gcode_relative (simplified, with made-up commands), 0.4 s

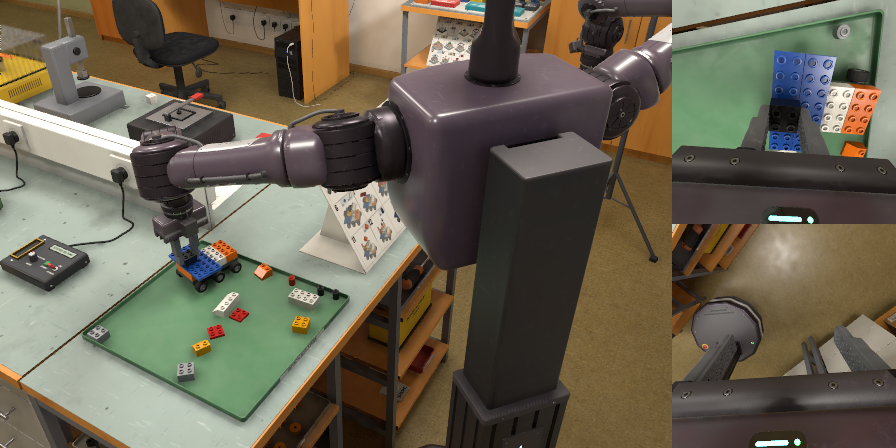R 389 -474 303, 0 0 -100, 0 -100 0, 110. L 490 468 86, 0 1 -100, 43 -90 0, 30. Base. Camera -724 498 970, 78 -25 -57, -32 -95 -3

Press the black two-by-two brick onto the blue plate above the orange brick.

T2 G91 G1 X-0.2 Y0.1 Z-6.1 A0.0 B0.0 C0.0 S0.0
